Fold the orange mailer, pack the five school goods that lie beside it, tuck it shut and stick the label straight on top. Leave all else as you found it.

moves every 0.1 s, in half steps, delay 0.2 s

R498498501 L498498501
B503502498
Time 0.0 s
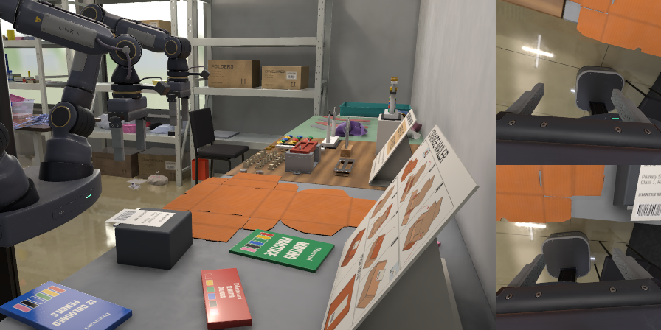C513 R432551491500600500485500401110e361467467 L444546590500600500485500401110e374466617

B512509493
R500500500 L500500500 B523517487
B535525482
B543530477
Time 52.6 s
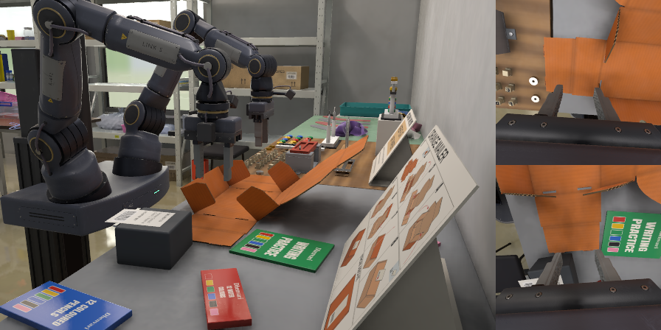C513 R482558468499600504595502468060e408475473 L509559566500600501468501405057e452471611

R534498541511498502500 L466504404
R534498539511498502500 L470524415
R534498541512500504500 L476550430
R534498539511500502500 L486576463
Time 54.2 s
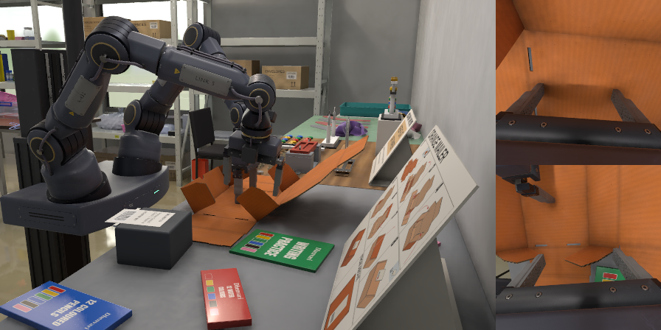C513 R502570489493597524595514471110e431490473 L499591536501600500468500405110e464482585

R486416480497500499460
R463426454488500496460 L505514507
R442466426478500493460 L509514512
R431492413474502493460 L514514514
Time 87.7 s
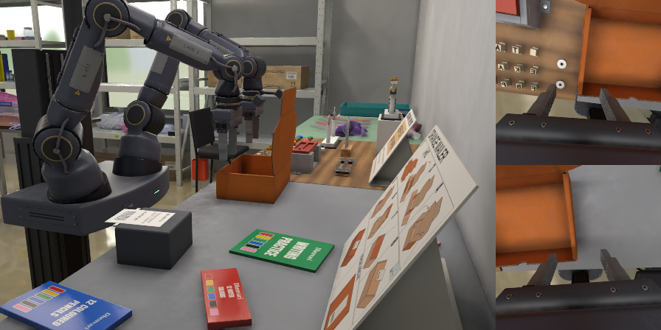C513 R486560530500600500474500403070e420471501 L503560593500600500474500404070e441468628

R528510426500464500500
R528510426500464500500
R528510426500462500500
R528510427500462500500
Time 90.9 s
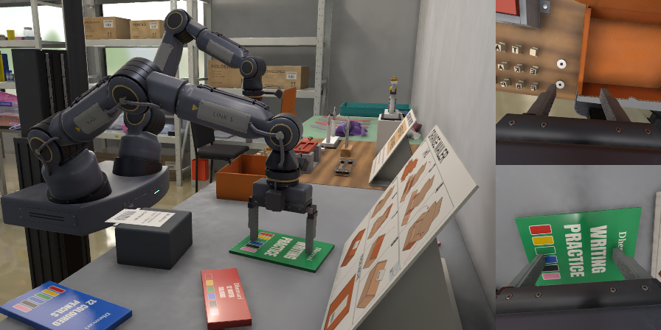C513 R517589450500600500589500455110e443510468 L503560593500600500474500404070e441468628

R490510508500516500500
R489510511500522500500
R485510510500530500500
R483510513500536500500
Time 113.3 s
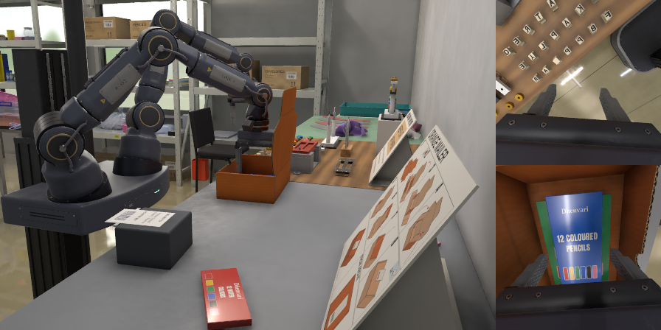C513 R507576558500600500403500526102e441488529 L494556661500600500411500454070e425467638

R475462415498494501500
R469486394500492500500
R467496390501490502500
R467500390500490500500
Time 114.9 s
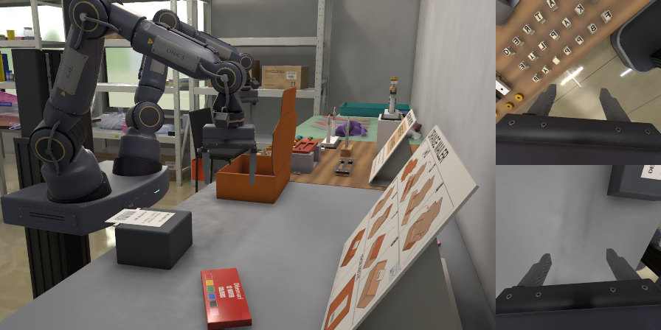C513 R490565476500600501400500502089e419473488 L494556661500600500411500454070e425467638

R498508386500492500500
R498508387500490500500
R499508389500490500500
R500510391499492498500
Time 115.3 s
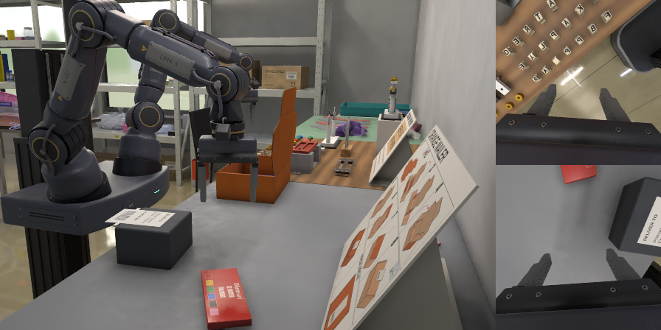C513 R490567452499600500400500496089e422478480 L494556661500600500411500454070e425467638

R500510387497492499500
R498510387497492499500
R500508391500492500500
R501508389500492500500
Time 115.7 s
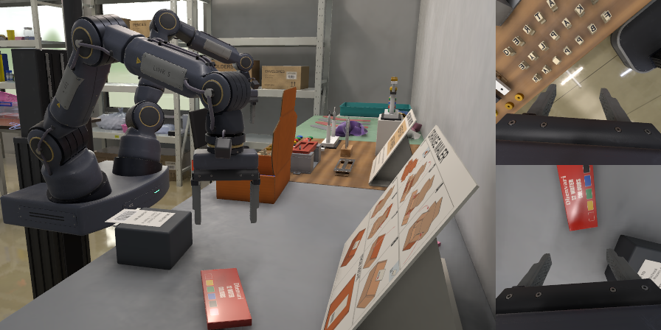C513 R490569428500600500401500489089e426487470 L494556661500600500411500454070e425467638

R500510397499492498500
R497506435499494498500
hold
R500496500
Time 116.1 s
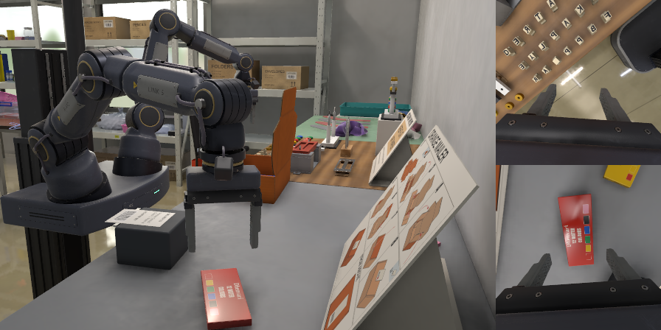C513 R490571406500600501401500483089e431503459 L494556660500600500411500454070e425467638

hold
hold
hold
hold
hold
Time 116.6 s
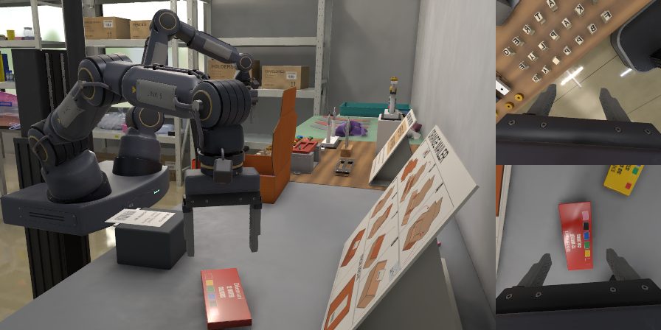C513 R490571405500600500402500482089e432506458 L494556661500600500411500454070e425467638

R499498503
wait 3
R499530498
R500562496
R500582496
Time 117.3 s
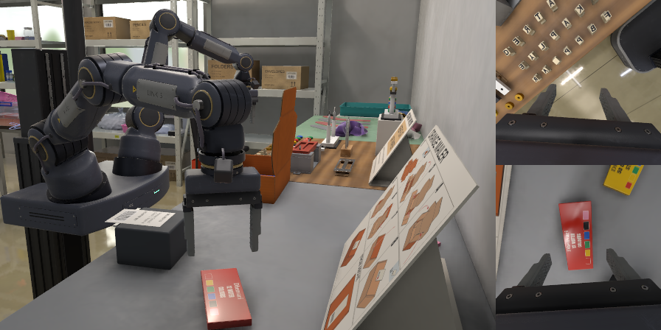C513 R490571405500600500402500483089e432506458 L494556661500600500411500454070e425467638

R500574496
R498556501
R498536501
R498516501
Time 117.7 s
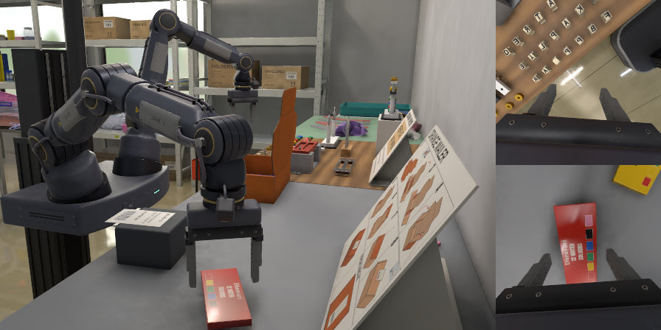C513 R491586404500600501402500482089e434511456 L494556661500600500411500454070e425467638

hold
hold
R498498501498500501468
hold
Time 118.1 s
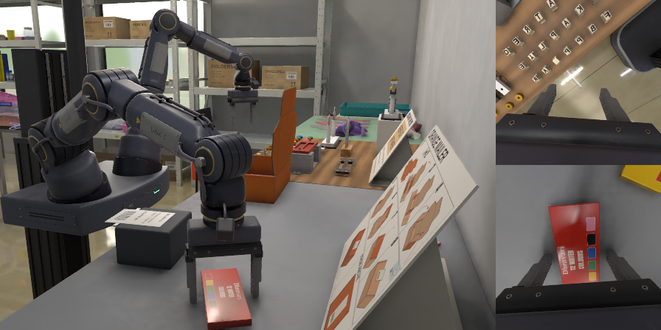C513 R491591405500600500402500483089e434513455 L494556661500600500411500454070e425467638

R498498501500500500500
hold
hold
hold
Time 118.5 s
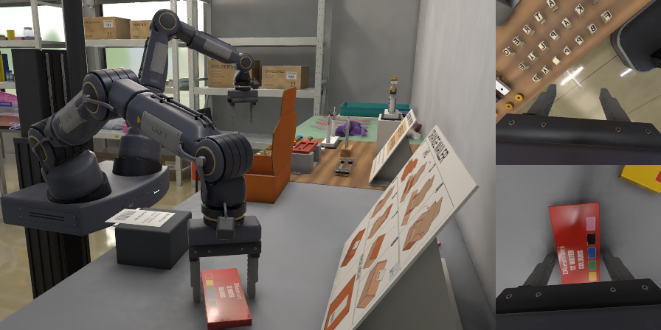C513 R491591405500600500402500483071e434513456 L494556661500600500411500454070e425467638

R498494501
R498464501
R498438501500500500490
R498450501
R498480501
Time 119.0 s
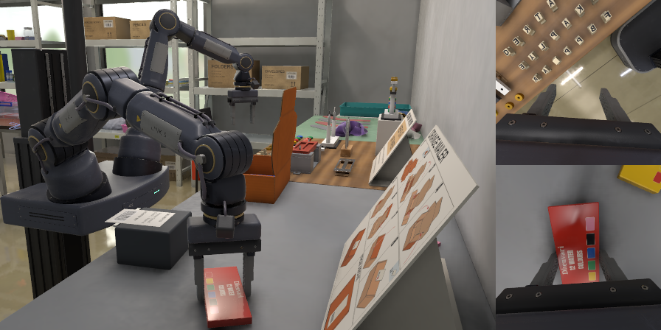C513 R491588404500600500402500483064e434512456 L494556660500600500411500454070e425467638

hold
hold
hold
hold
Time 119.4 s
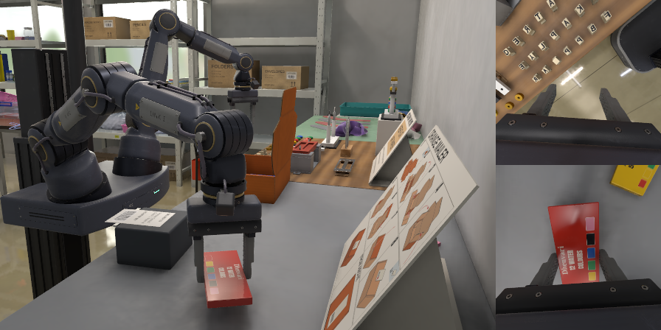C513 R491582404500600500402500483064e434510456 L494556661500600500411500454070e425467638

R498462524500502500500
R497430550500504500500
R498434580499506498500e472418538
R495470600500508500500
R496484610500508500500
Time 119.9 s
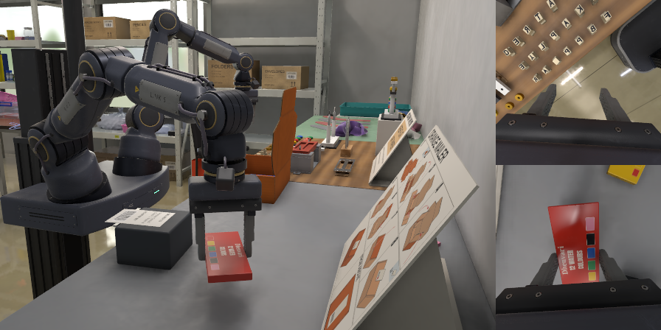C513 R491573411500600500401500485064e432503460 L494556661500600500411500454070e425467638

R497484612500510500500
R496486610503510501500
R496486610503508501500
R496486610500508500500
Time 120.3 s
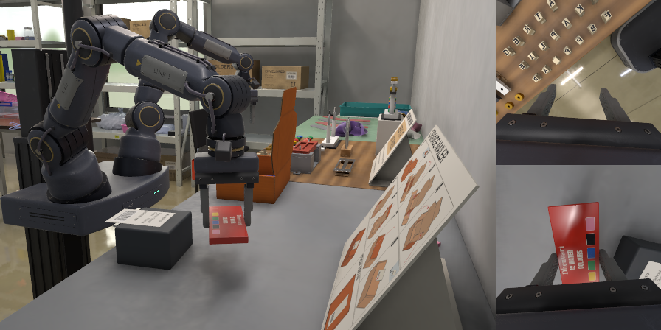C513 R490570434500600499400500491064e426487470 L494556661500600500411500454070e425467638

R495484613500508500500
R496484610500510500500
R496486610502510499500
R496486615502508499500
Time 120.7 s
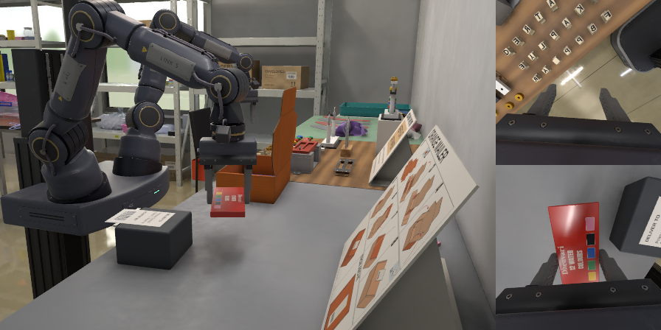C513 R490567458500600499400500497064e422479480 L494556661500600500411500454070e425467638

R496486610500508500500
R498486610500508500500
R500486613503508501500
R503488612503510501500
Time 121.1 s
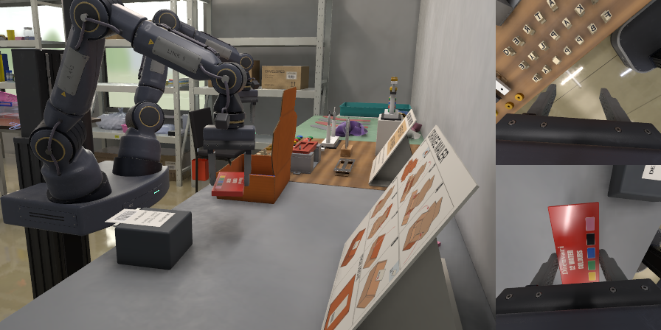C513 R490565482500600499400500504064e419473488 L494556661500600500411500454070e425467638

R510494612500510500500
R518498611500508500500
R525500606500508500500
R529502607502510499500
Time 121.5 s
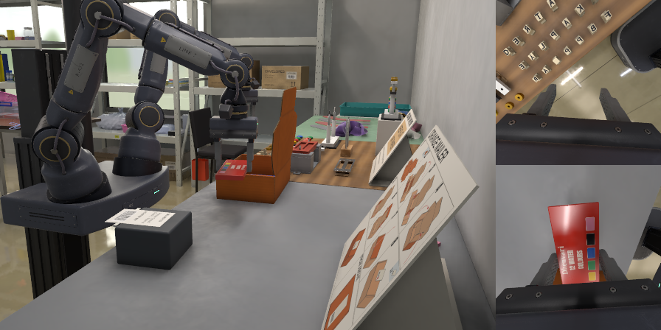C513 R492563506500600500401500511064e420472498 L494556661500600500411500454070e425467638

R528502609502510499500
R529502607499508498500
R527502607499508498500
R527502607502508499500
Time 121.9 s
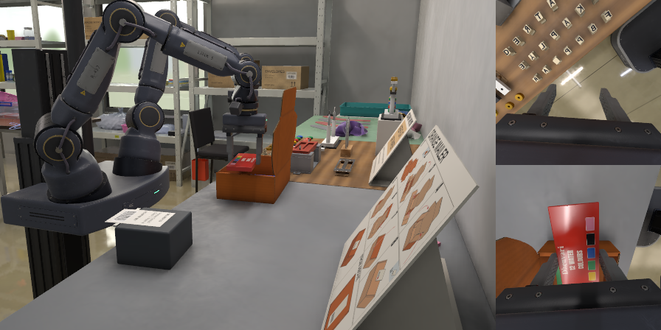C513 R498564528499600500402499518064e427474509 L494556661500600500411500454070e425467638

R528506603502508499500e536536555
R524524592500508500500e537540552
R519548574500506500500
R509578541
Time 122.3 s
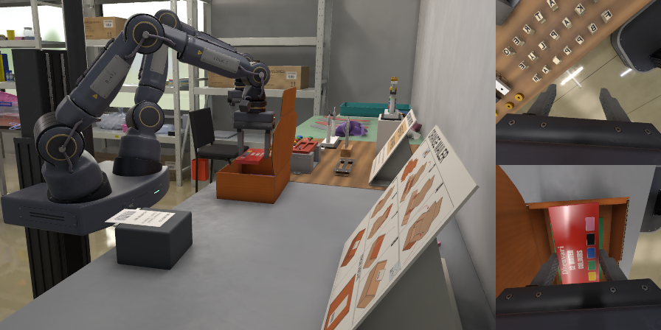C513 R505565551500600500403500524064e434481522 L494556661500600500411500454070e425467638

R502594512
R499576496
R499542496
R497518499
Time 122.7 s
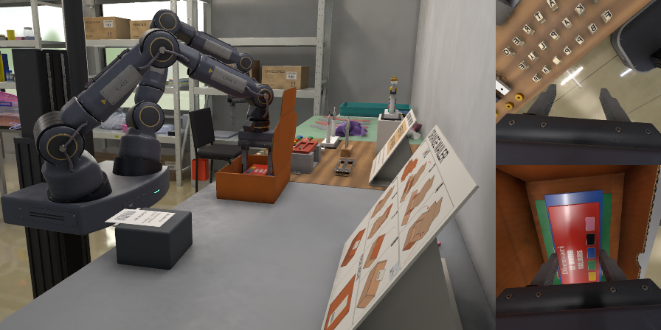C513 R507582559499600500403499526064e442489530 L494556661500600500411500454070e425467638

hold
hold
hold
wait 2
R497498497
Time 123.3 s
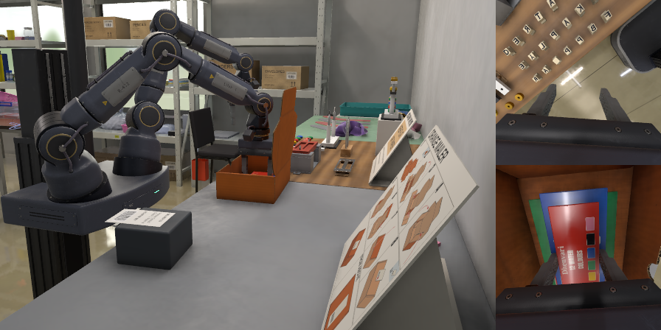C513 R507586559500600500403500525064e443491531 L494556661500600500411500454070e425467638

R496498495
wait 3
R497498499500502500513
hold
hold
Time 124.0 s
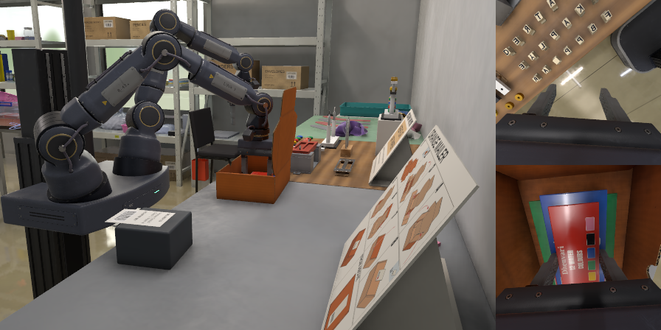C513 R507586558499600500403500525064e443491530 L494556661500600500411500454070e425467638

hold
R497492499
R492454501
R487412500
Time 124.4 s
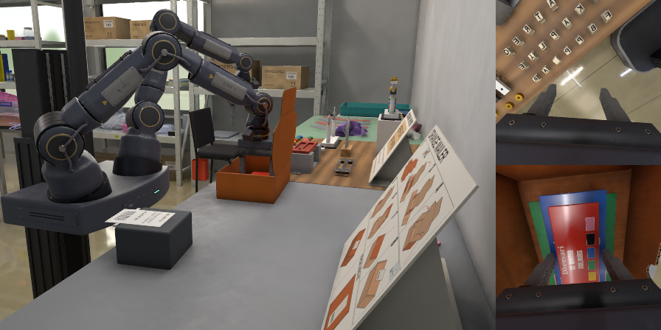C513 R507586558499600500404499526077e443491530 L494556661500600500411500454070e425467638

R482392492
R478404474500500500503
R472440442
R465476413500498500500
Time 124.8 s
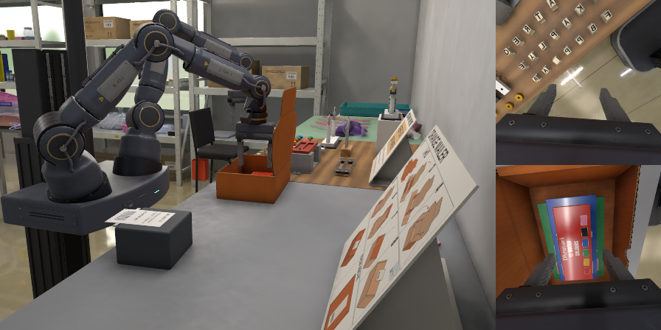C513 R505571558500600500404500526077e437484528 L494556661500600500411500454070e425467638

R463498396
R464504392
R462504393
R462504393
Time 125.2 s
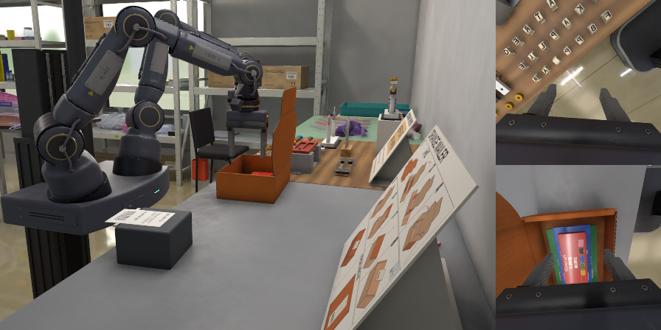C513 R498563542500600500403500525080e429476518 L494556661500600500411500454070e425467638

R462502393
R463504394
R464504392
R464504392e467494446
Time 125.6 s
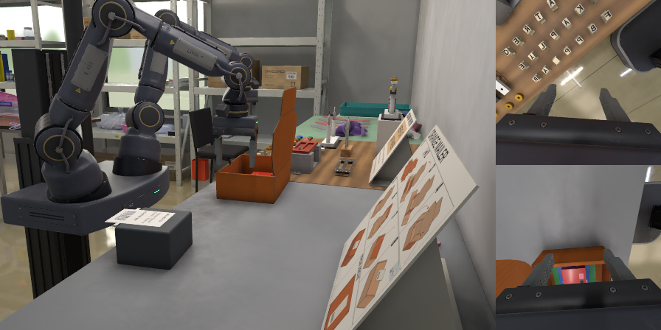C513 R491564519500600500403500525080e422471506 L494556661500600500411500454070e425467638

R463502394
R462502393
R463504394
R463504394
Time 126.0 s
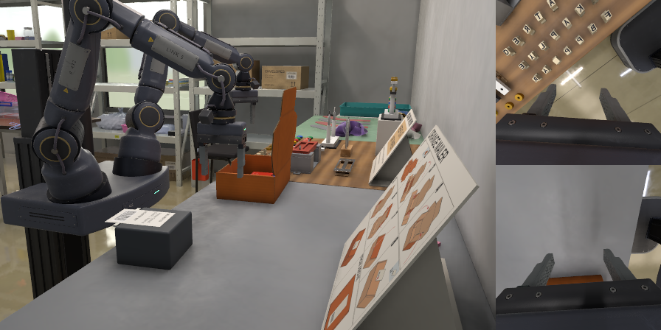C513 R483566497500600500403500526080e414469495 L494556661500600500411500454070e425467638

R463504396
R464504392
R465504396
R463502396
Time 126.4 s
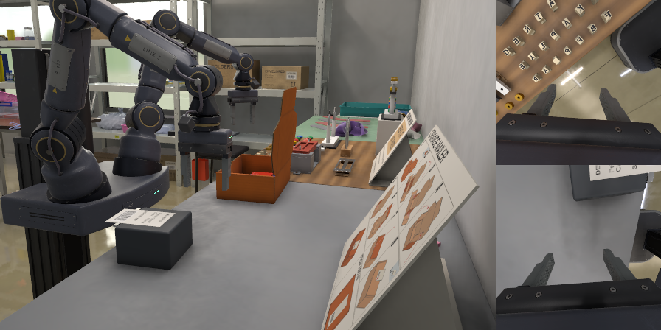C513 R476566474500600500403500525080e409469487 L494556661500600500411500454070e425467638

R463502394500498500500
R462504393
R465504396
R464504394
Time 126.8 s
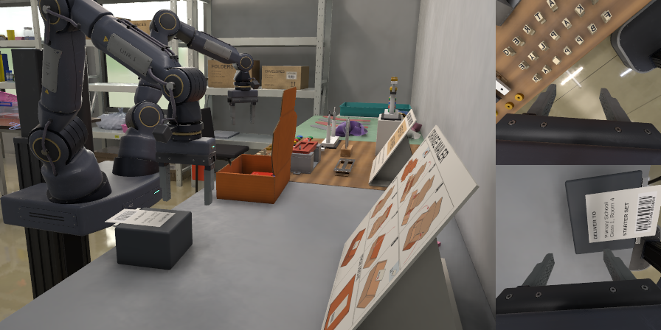C513 R468567452500600501403500525080e406471481 L494556661500600500411500454070e425467638

R463504396
R462504393
R463504394
R462504393
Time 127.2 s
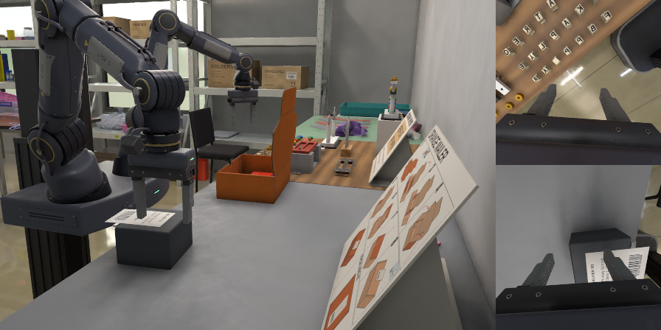C513 R461568430500600501403499524080e407474474 L494556661500600500411500454070e425467638

R464504394
R465504396
R463504396
R463504396
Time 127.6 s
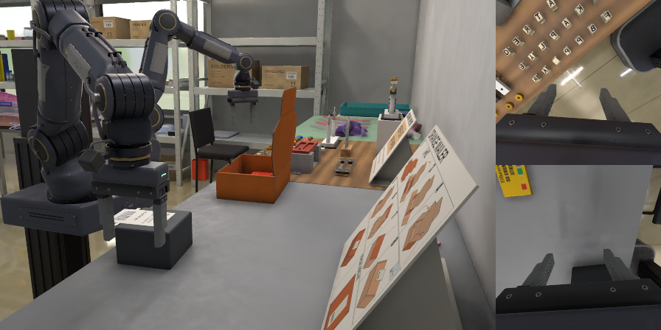C513 R453569407500600501403500524080e409481465 L494556661500600500411500454070e425467638

R463504396
R466504404
R476502436497498499500
hold
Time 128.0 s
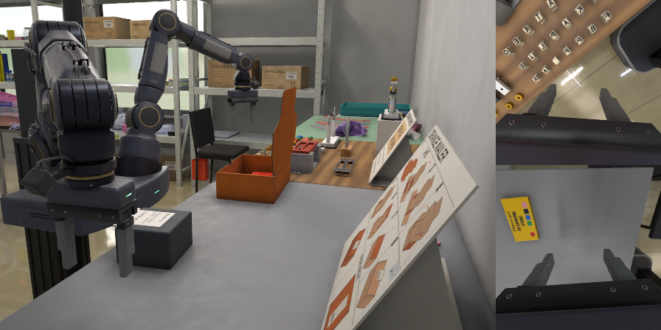C513 R446570385500600501403499524080e411493453 L494556661500600500411500454070e425467638

hold
hold
hold
hold
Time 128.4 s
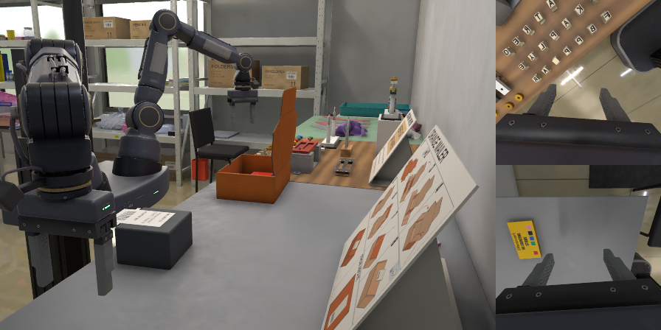C513 R443571377500600500403500524080e411500448 L494556661500600500411500454070e425467638

hold
R501498502
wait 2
R499498503
hold
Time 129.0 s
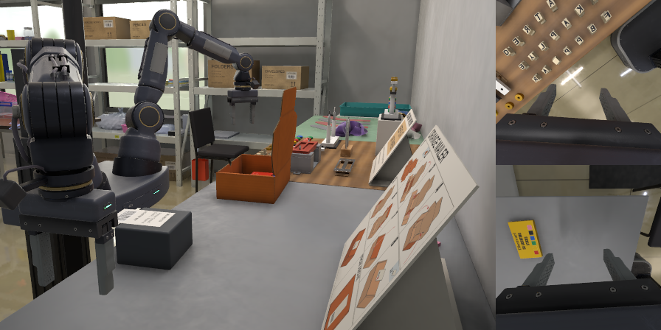C513 R443571377500600500403500524080e411500448 L494556660500600500411501454070e425467638

B504500500
B516500500
B532500500
B546500500
B553499499
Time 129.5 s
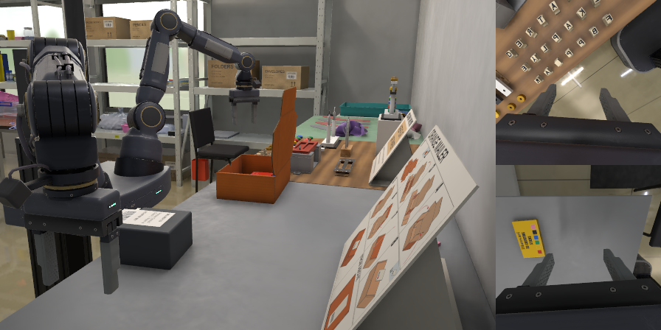C513 R446570376500600500403501524080e414499447 L497556659501600500411501454070e428467637

B550499499
B541500499
B528500500
hold
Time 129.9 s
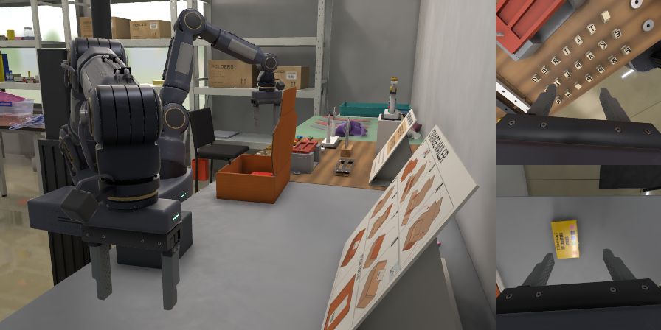C513 R467571369500600500403500524080e433500441 L519556652500600500411500455070e447467631

hold
hold
hold
hold
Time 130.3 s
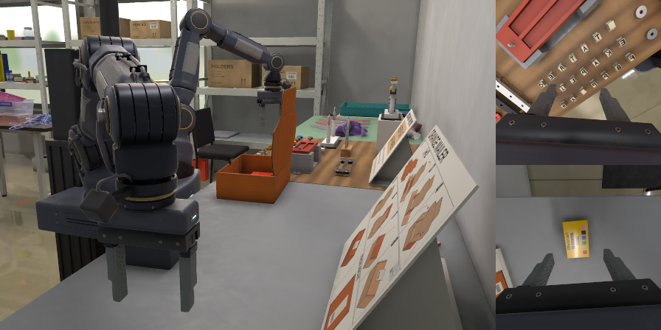C513 R471570368500600500403500524080e439499439 L522556651501600500411501454070e453467628

hold
hold
R501530497
R502562495
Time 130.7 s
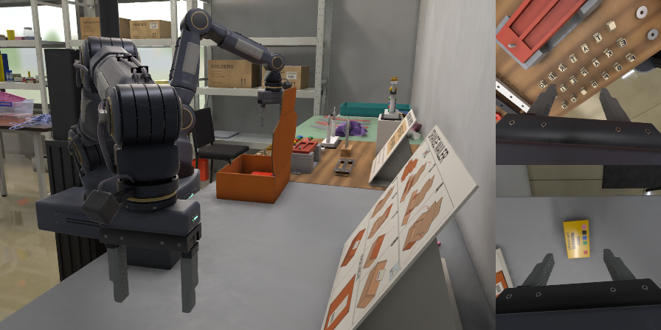C513 R471571368500600500403500524080e440499439 L523556651500600500411500454070e454467629

R502580495
R501574497
R500556500
R498536501
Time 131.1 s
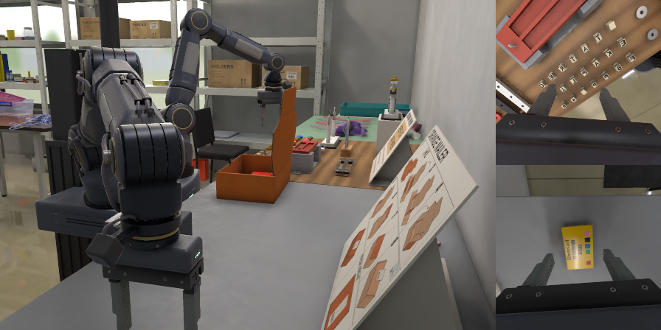C513 R472584367500600500403500524080e441504436 L523556651500600500411500454070e454467629

R498516501
hold
hold
R498498501500502500467
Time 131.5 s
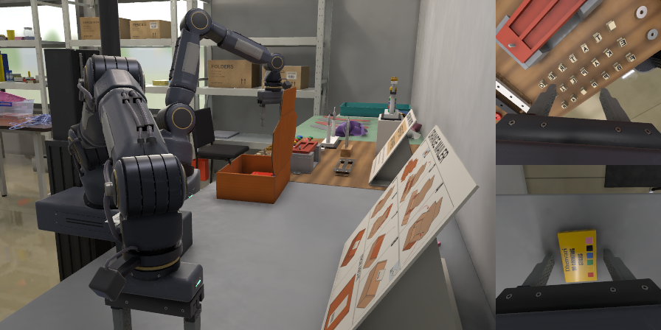C513 R472591367500600500403500524080e442507435 L523556651500600500411501454070e454467629

hold
R498498501500500500500
hold
hold
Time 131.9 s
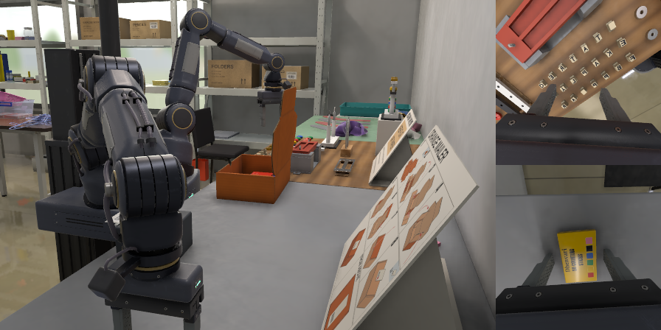C513 R472591367500600500403500525080e442507435 L523556651500600500411501454070e454467629

hold
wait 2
R499492503
R499464503500500500490
R498438501
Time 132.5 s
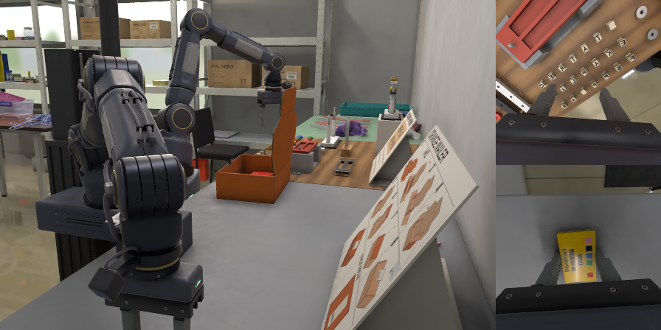C513 R472591367500600500403500524054e442507435 L523556651500600500411501454070e454467629

R498448501
hold
R498498501
hold
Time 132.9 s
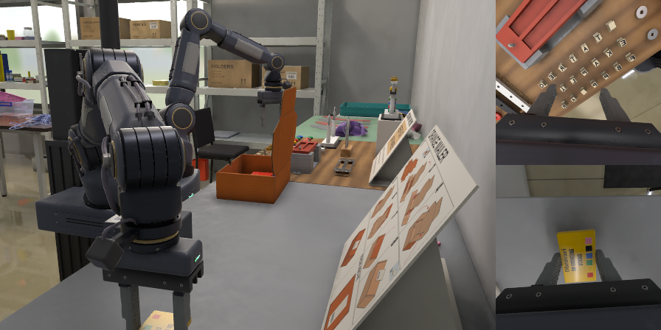C513 R472582367500600500403500524054e441504436 L523556651500600500411501454070e454467629

hold
hold
R502464523
R506434549
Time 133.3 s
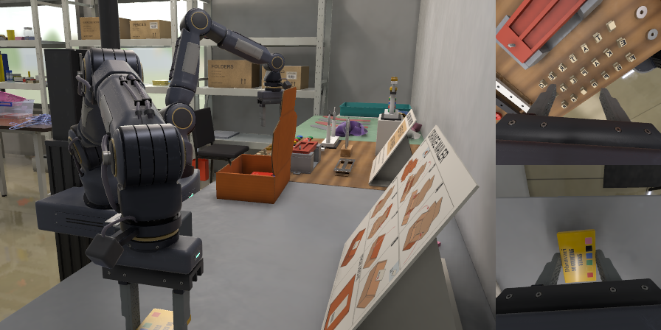C513 R472582367500600500403500524054e441504436 L523556651500600500411501454070e454467629

R509438582
R511470603
R512486611
R512488613
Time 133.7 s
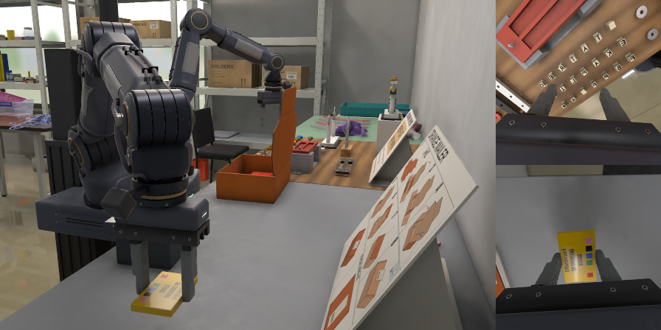C513 R474572379500600500403500524054e439493444 L523556651500600500411501454070e454467629

R513490615
R512490611
R512490611
R514488610
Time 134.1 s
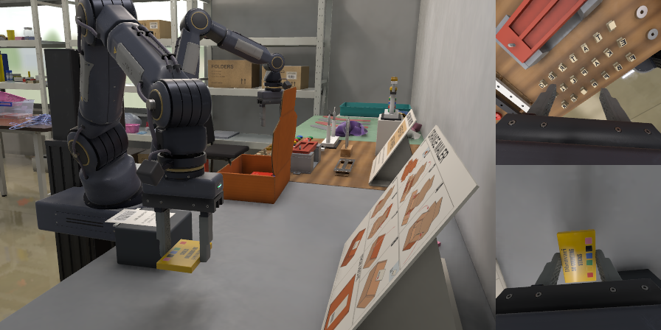C513 R477571403500600500403500524054e434479457 L523556651500600500411501454070e454467629

R514490610
R512490613
R511490609500502500500
R513490608
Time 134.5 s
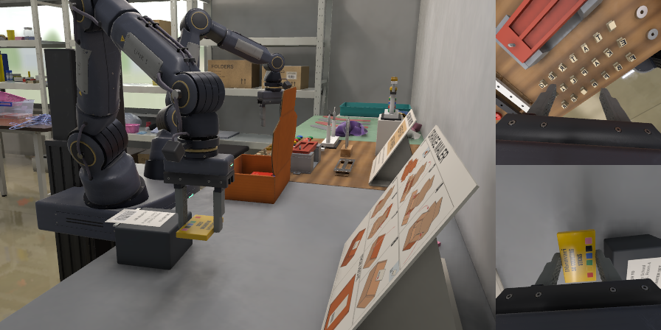C513 R480569426500600500403500524054e427471467 L523556651500600500411500454070e454467629

R514490610
R512490611502500499500
R512490613
R511490609
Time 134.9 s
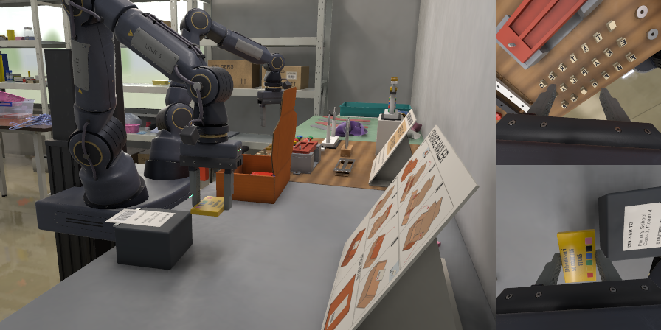C513 R483567450500600499403500525054e421467473 L523556651500600500411500454070e454467629

R512490613
R512490611
R513490608
R514490610
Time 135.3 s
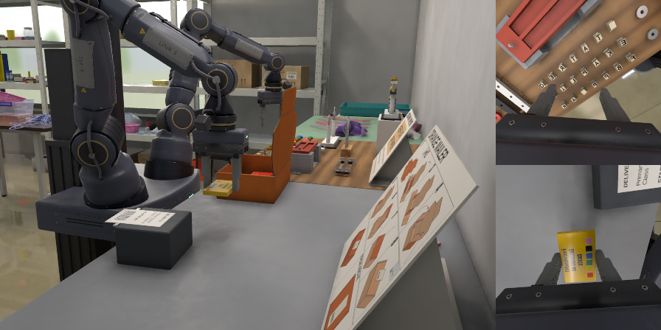C513 R486565473500600499403500525054e419465477 L523556651500600500411500454070e454467629

R514490612
R515494610
R521496607
R525500608
